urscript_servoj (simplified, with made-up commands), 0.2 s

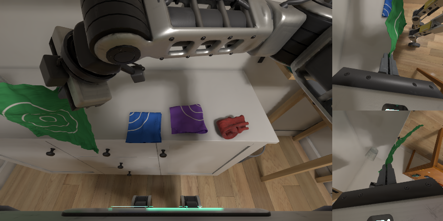R joints 89 4 -81 114 63 -58 172, 305 205 1084, 17 74 -65, -77 -31 -56, 2. L joints 35 122 -40 107 142 -73 -105, 307 435 1086, 20 -43 -88, -97 2 -24, 2. Torso joints 422. Base. Head 0 54. Camera 113 0 1285, 58 0 -81, 0 -100 0
right: servoj([1.5575, 0.0685, -1.4108, 1.9900, 1.1070, -1.0148, 3.0071])
right: rq_move(251)
left: servoj([0.6038, 2.1216, -0.7059, 1.8649, 2.4730, -1.2688, -1.8361])
left: rq_move(250)
set_torso([0.422])
set_base([0.000, 0.000, 0.0000])
set_head([0.0002, 0.9484])

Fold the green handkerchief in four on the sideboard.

right: servoj([1.5590, 0.0680, -1.4111, 1.9894, 1.1074, -1.0155, 3.0063])
right: rq_move(255)
left: servoj([0.6041, 2.1212, -0.7050, 1.8640, 2.4739, -1.2703, -1.8366])
left: rq_move(255)
